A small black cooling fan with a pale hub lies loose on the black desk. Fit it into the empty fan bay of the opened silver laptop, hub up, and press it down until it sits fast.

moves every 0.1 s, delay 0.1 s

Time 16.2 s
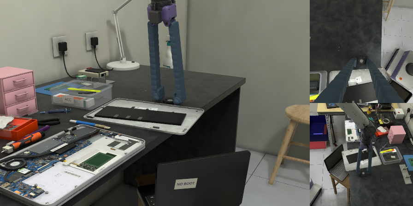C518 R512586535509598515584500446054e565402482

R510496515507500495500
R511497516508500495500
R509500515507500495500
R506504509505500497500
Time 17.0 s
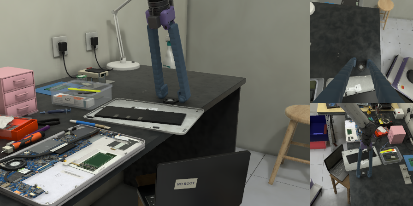C518 R516586543516595525584500446050e562405480

R502509500500500499497
hold
hold
R502509499501500500496
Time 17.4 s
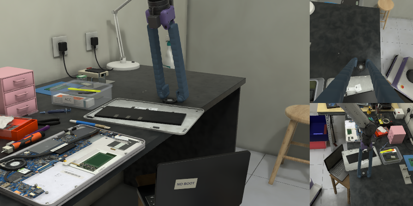C518 R517586543516595525584500446047e562405480

R502508499501500499509
R502509499500500499500
hold
hold
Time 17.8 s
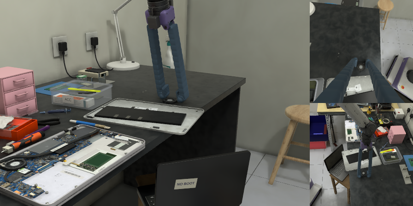C518 R517586543517595526584500446047e562405479

hold
hold
R495495489
R489484479499500500500
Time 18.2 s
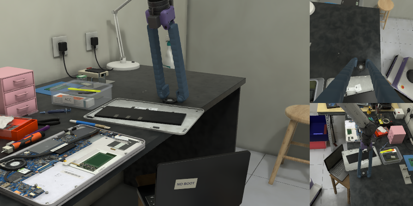C518 R517586543516595526584500446047e562405479

R489490480495500503500
R493504488491500506510
R498510497490500506507
R499504499493500504500
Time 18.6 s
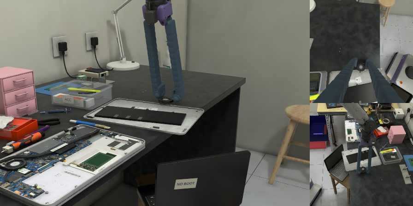C518 R513584536513597521585500447050e563402478

R499501500
R501502501499500501500
R501500500
hold
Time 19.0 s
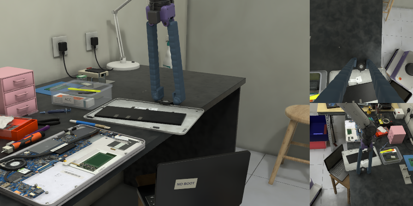C518 R512586535510598515585499447054e565403481

R500500500
hold
hold
hold
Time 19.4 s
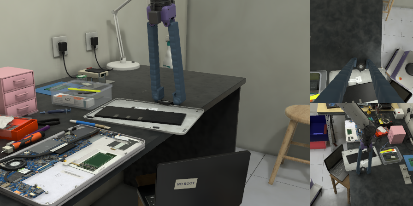C518 R512586535510598515585500447054e565403481

R501499501496499502500
R501499501494497504500
R501498502495498503500
R501498500
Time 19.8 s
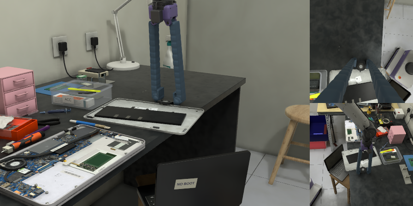C518 R513586536506599510586500449054e568402485

hold
hold
R501498500500500501493
hold
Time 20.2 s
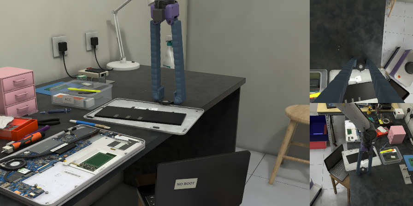C518 R512586535506599508586499449054e568402485

hold
hold
hold
hold
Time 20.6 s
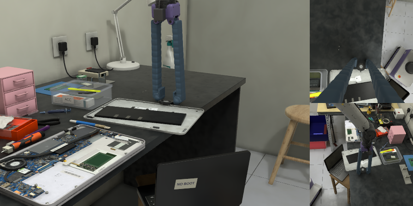C518 R513586535505600508586500449048e568402486

R500494500502500499500
R499488499504500498500
R496480494505501497500
R492476489506502496500
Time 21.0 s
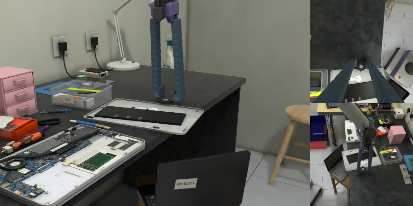C518 R512584535507599511586500449048e568400483

R484476481507501496500
R478481472508501496500
R472488466508501496500
R469493462507501496500
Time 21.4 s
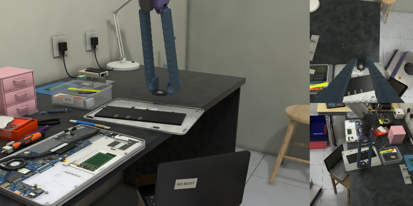C518 R504574525513597523585501447048e560397466

R469496461507502496500
R468497461507502496500
R468498461507501496500
R469499461507501497500
